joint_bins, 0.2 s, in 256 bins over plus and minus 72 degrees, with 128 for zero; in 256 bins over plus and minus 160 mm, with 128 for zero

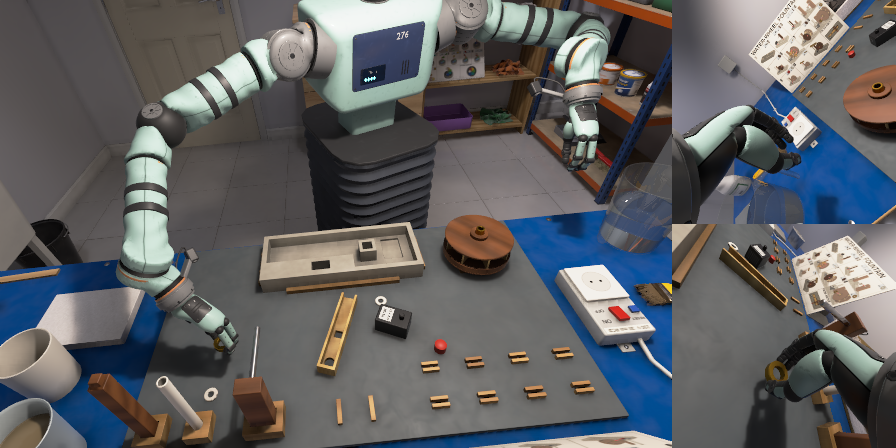R joints 20 79 -34 67 141 -53 -55, 444 -552 54, 1 0 -100, 83 56 0, 27, tips 13 20 104, 17 60 105, 3 59 105. L joints 49 72 -40 124 79 -74 61, 481 210 217, 5 -3 -100, -92 39 -6, 16, tips 13 -25 105, 18 -54 106, 3 -54 105. Torso joints 254. Base. Camera 887 -468 650, -71 27 -66, 41 91 -7

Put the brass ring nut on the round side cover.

127 133 126 145 131 123 121 38 128 128 128 128 128 128 128 128 128 128 128 128 128 128 128 128 52 128 128 128 128 128 128 128 128 128 127 128 128 128
